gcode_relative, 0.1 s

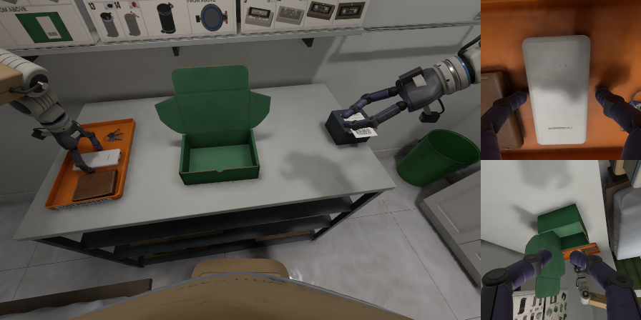R 427 -251 1017, 12 70 -70, -95 29 13, 20, tips 0 -18 146, 0 18 147. L 474 489 802, -1 0 -100, 98 19 -1, 80, tips 0 48 146, 0 -48 146. Base. Head 0 54. Camera 99 0 1311, 58 0 -81, 0 -100 0

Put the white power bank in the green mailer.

T1 G91 G1 X0.0 Y0.0 Z0.0 A0.0 B0.0 C0.0 S20.0
T2 G91 G1 X0.2 Y-0.8 Z0.1 A0.0 B0.0 C0.0 S79.9
T2 M100 (thumb) 0.0 -1.1 0.0
